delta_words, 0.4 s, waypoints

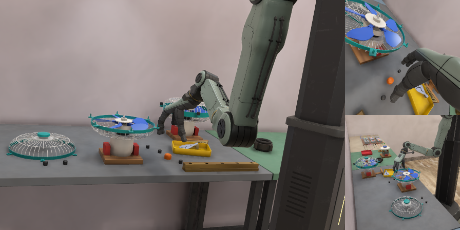R 43 363 1433, 1 100 -1, -73 1 68, 107, tips 19 -7 148, 30 118 150, 8 121 149, -14 49 80. Base. Camera 466, 2 20 98, 99 -12 0

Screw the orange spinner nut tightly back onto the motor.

R down 7 close 25t500510500i501483500m500482501r500500500 B500500500
